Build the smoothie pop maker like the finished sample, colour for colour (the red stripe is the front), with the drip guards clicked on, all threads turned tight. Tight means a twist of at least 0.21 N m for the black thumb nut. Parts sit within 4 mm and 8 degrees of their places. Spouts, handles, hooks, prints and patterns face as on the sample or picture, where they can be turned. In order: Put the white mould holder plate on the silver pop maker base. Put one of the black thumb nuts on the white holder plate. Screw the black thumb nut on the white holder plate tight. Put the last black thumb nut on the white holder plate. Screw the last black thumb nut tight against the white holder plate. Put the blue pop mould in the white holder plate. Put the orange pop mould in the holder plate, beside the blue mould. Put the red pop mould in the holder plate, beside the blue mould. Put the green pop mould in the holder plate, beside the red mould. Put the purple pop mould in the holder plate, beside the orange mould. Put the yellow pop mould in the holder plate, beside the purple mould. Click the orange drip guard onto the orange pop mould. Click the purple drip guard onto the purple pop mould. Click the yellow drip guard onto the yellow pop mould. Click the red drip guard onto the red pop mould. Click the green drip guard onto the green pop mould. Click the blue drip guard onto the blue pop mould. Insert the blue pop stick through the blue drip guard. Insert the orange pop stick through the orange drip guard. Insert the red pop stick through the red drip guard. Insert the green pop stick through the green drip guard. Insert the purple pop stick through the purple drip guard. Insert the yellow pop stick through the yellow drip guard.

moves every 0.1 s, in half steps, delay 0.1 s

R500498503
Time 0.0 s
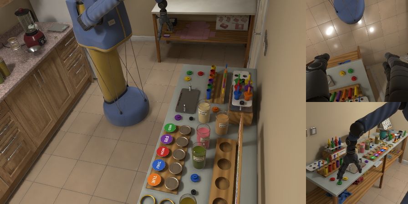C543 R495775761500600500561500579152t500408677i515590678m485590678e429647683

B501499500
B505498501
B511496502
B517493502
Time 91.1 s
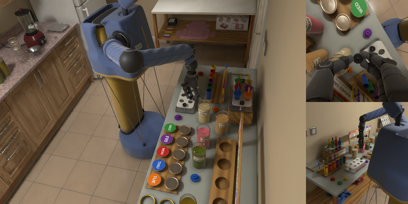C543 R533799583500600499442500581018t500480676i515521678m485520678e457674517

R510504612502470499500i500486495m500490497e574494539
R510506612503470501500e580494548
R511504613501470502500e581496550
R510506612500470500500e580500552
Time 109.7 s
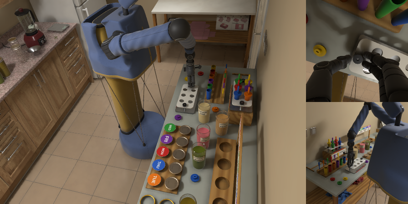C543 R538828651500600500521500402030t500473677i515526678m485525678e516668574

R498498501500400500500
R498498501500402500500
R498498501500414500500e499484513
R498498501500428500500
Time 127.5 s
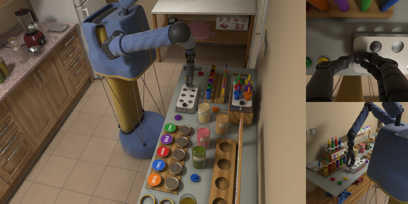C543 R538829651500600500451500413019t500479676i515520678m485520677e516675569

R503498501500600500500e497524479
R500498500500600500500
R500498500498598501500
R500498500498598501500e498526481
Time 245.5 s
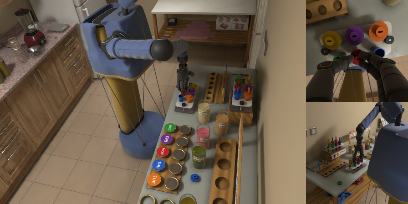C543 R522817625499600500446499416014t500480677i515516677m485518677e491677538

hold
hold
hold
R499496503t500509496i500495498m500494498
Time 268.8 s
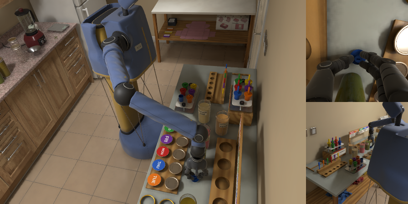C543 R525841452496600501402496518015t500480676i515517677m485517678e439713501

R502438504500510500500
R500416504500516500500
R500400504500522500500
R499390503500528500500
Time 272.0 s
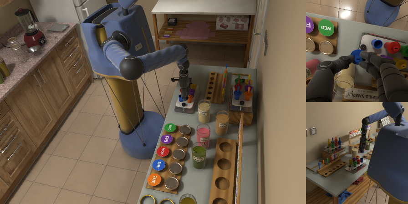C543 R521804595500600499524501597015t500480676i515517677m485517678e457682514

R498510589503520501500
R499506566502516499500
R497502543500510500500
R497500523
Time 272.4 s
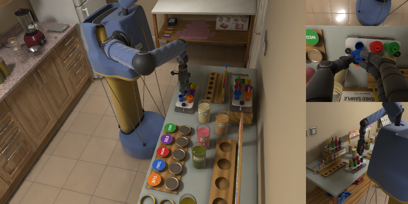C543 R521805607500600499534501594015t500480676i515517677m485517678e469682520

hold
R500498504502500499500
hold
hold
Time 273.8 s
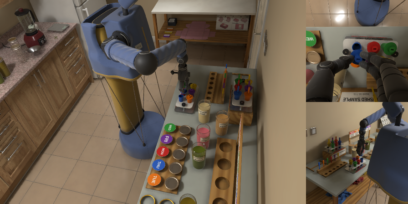C543 R521806607500600500534500594015t500480676i515517677m485517678e470683520

hold
R495502502
R488510503
R480524504
R476534504
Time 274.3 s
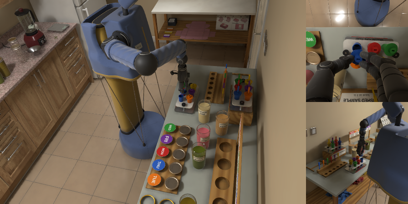C543 R520807607500600500534500594015t500480676i515517677m485517678e470685520

R479534503e499524492
R486530504
R493522505
R497516503
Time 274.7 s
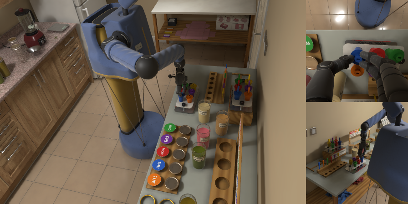C543 R516815608500600500534500594015t500480676i515517677m485517678e471689519

R499508503
hold
hold
hold
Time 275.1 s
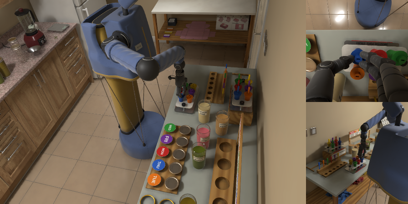C543 R516817607500600500534500594014t500481676i515517677m485517678e471690519

R499502503
R498508505
R498514505
R497522503
R499526503
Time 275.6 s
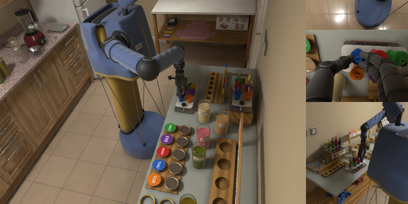C543 R516818608500600500534500594013t500479677i515515676m485515676e472691519

R498528501
R497528503501502502500
hold
R497518503
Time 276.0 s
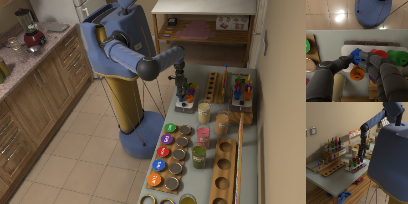C543 R516818608500600499534501594013t500479676i515514675m485515675e473691519

R496510502
R496502502
R497494503e489496494
R497494503
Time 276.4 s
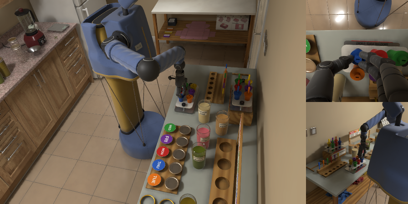C543 R516817608500600500534500594013t500480676i515516677m485516677e472691519

hold
Rt500511496i500493498m500493498
hold
Rt500509497i500494498m500495498
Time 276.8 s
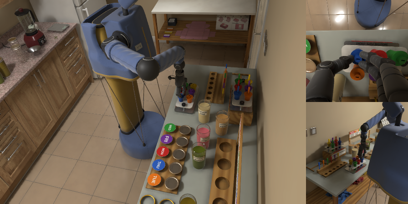C543 R516817608500600500534500594013t500480677i515516677m485516677e472690519

R499496503t500503499i500498500m500498500
R499494503t500499500i500501500m500501500
Rt500498500i500503500m500503500
Rt500496500i500505500m500504500
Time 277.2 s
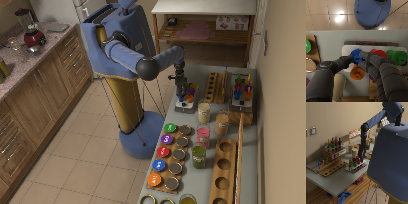C543 R516817608500600500534500594015t500479677i515517677m485516677e472690519

Rm500504500
Rm500504501
Ri500502501m500503501
R500492504i500502501m500503501
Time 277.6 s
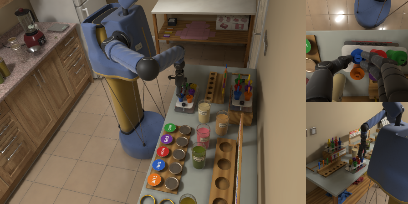C543 R516817608500600500534500594022t500476677i515521677m485521677e471690519

R500482504i500502501
R506474508500498500500
R518472516500494500500i500501500
R537474530500490500500
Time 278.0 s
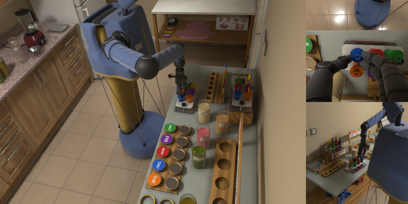C543 R518812610500600500532500595024t500476677i515522678m485522678e472687520

R557478545503486501500i500501500e547484536
R572484558503482501500
R582488567503478501500
R585492569502476499500
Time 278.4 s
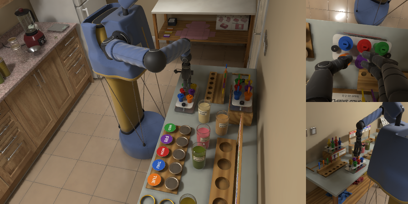C543 R532809620498600502520498598024t500476677i515523678m485522678e486684530

R587494569504476498500e570500559
R587494569504478498500e567498562
R588494570504478500500e566500565
R589494572504476500500
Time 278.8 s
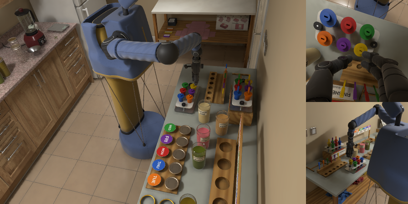C543 R553808636497600504501496600024t500476677i515523678m485523678e501684544

R588494570502476499500
R588496570502478499500
R588496570502478499500e558502577
R587494569504476500500e555502581
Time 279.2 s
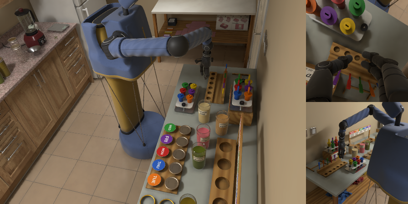C543 R570808649495600505486494599024t500476677i515523678m485523678e515684561

R587494569503476501500e552502584
R588496570502478499500e552506588
R588496570502478499500e550508594
R588494570502478499500e546504600
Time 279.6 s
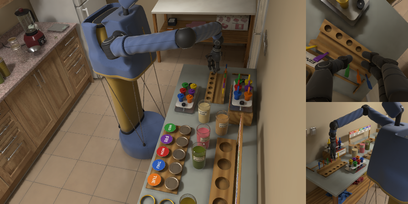C543 R588807664492600506469492595024t500476677i515523678m485523678e526684581

R588494570502476499500e542504606
R588494570502476499500e541508613
R585498569503478501500e539514618
R578502564503480501500
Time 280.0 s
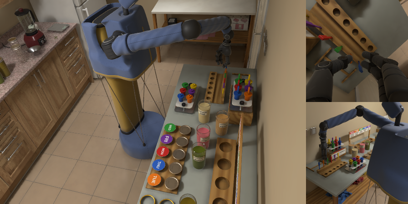C543 R609806680489599507452489587024t500476677i515523678m485523678e535685605

R565506552502484499500
R546510539499488498500
R525512522499492498500
R509508509
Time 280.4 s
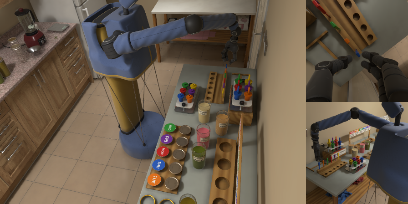C543 R618809687488599506445488583024t500476677i515523678m485523678e539689623

R501502502
hold
hold
hold
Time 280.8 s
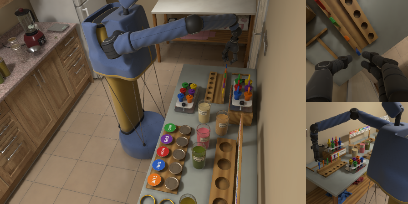C543 R618809688489599506445489583024t500476677i515523678m485523678e539690623

hold
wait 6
R497498499
R497498497
hold
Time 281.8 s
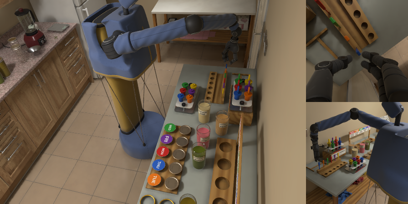C543 R618809687489599506445489583024t500476677i515523678m485523678e539689623

hold
hold
R495506502
R493516503
R493532503500502500500
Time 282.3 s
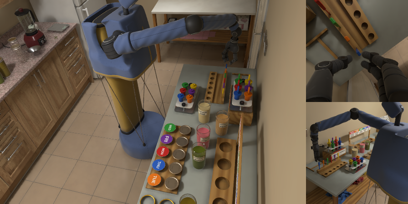C543 R618810688489599506445489583024t500476677i515523678m485523678e540691622

R491542504
R491538504
R495524502
R496510502
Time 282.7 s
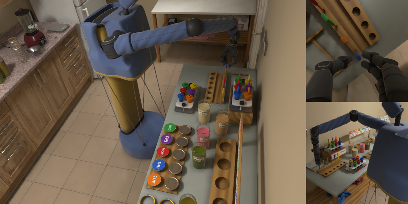C543 R617819688489599506446489583024t500476677i515523678m485523678e541696622

hold
R496498500
hold
hold
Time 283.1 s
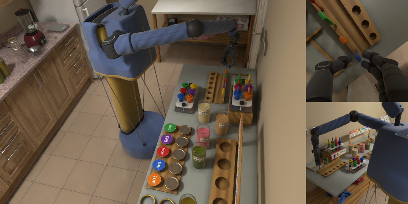C543 R616819688489599506446489583024t500476677i515523678m485523678e541696621

hold
Rt500513499i500491500
hold
Rt500512499i500490500
Ri500491498
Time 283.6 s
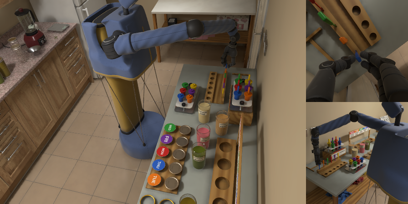C543 R616819688489599506446489583009t500488676i515515678m485523678e541696621

Rt500503500i500491498
Rt500504499i500488496
Rt500506498i500487496
Rt500508497i500486495
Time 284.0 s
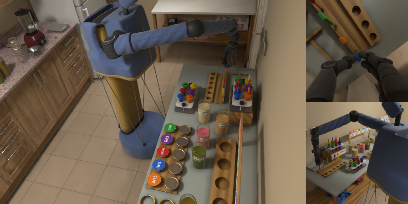C543 R616819688489599506446489583007t500488677i515511678m485523678e541696621

Rt500510496i500485494
Rt500511495i500484493
Rt500512494
hold
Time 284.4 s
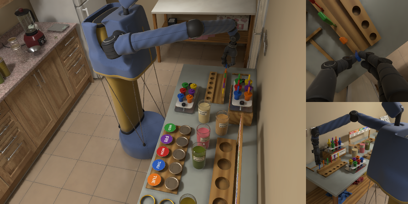C543 R616819688489599506446489583005t500489676i515511678m485523678e541696621

R498496501
R498488501
R498476501
R498460501
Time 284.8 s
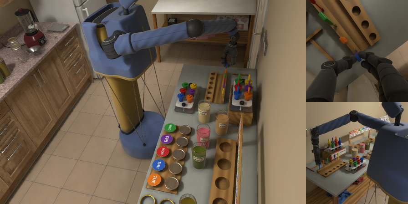C543 R616817688489599506446489583005t500489676i515511678m485523678e541695621

R496448500
R490446493
R482452484e488468477
R463460470e482462453
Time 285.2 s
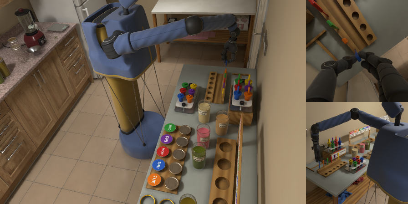C543 R614806686489599506446489583005t500489676i515511678m485523678e538688618

R444464457500502500500
R428468442
R419468435
R416470434
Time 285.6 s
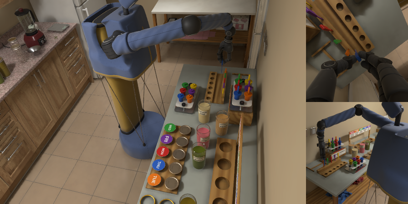C543 R601801676490599506446489584005t500489676i515511678m485523678e532680600

R414472435
R414474435e453476409
R416476434e450474413
R416474434499502503500e448476416
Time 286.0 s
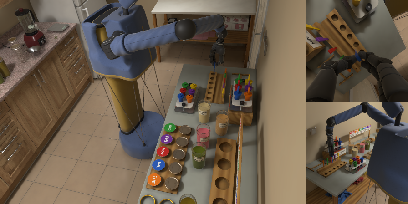C543 R584796661490599506446490584005t500489676i515511678m485523678e521674579

R417474436e446480417
R417476436e443484420
R417476436e439484422
R415476437e436484424
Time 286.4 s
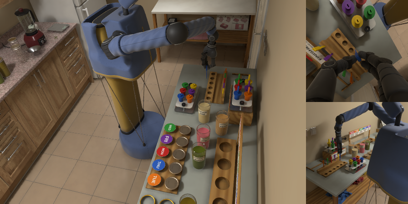C543 R566790647491599506447490584005t500489676i515511678m485523678e508669561

R417474436499502503500e432482425
R417474436e428484427
R417474436e425488428
R418476438e423488434
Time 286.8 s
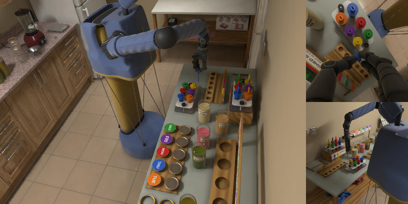C543 R549785633491599506448490585005t500489676i515511678m485523678e493665546

R418476438e416488434
R418482438e416496434
R418490438499502503500e415500437
R431504447e430508446
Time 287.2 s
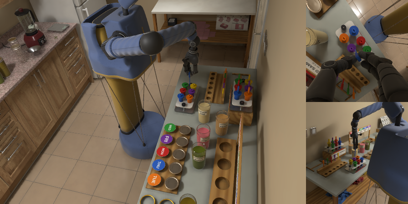C543 R529782617491599506449490585005t500489676i515511678m485523678e475664532

R447518460e452516460
R469522479498500501500
R488520492
R496512502
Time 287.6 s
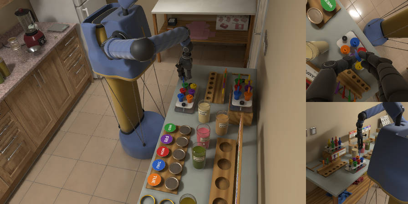C543 R524787613491599506449490585005t500489676i515511678m485523678e468666526

hold
hold
hold
hold
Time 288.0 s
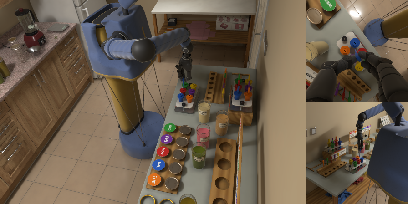C543 R524787613490599506449490585005t500489676i515511678m485523678e468667526

hold
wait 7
R501498506
hold
hold
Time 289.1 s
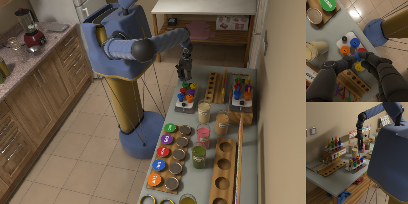C543 R524787613490599506449490585005t500489676i515511678m485523678e469667527

hold
R493498499
R486500493501502502500
R479504487501504502500
